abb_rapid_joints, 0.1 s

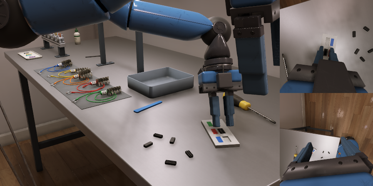R joints -6 33 86 0 -110 -138, 641 -153 249, 17 3 -98, -57 -81 -12, 94. L joints 1 35 42 25 -75 -88, 632 133 36, 6 -41 -91, -99 -15 0, 22. Torso joints 781. Camera 510 -566 368, -10 93 -34, 99 10 -4
T_ROB_R: MoveAbsJ [-6.2,33.5,86.4,0.5,-109.9,-138.0], vmax, fine, tool0;
T_ROB_R: g_MoveTo 94.0;
T_ROB_L: MoveAbsJ [1.0,34.7,42.1,25.2,-74.9,-88.4], vmax, fine, tool0;
T_ROB_L: g_MoveTo 21.9;
Set_torso [781.2];

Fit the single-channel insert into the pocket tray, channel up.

T_ROB_L: MoveAbsJ [2.1,32.3,51.7,24.6,-81.7,-86.4], vmax, fine, tool0;
